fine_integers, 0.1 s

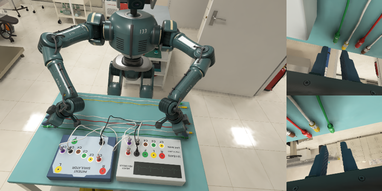R 552 -355 61, -2 -77 -64, 100 -2 -1, 25. L 558 302 60, 0 56 -83, -100 1 0, 26. Base. Camera 981 55 708, -71 4 -71, -3 100 9
55194,-35534,6112,17212,16962,-8156,2548,55826,30158,6001,-18768,18865,5764,2556,0,0,0

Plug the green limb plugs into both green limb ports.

55145,-35667,4356,17124,16964,-8176,2548,55741,30116,4462,-18689,18857,5706,2556,14,-2,2
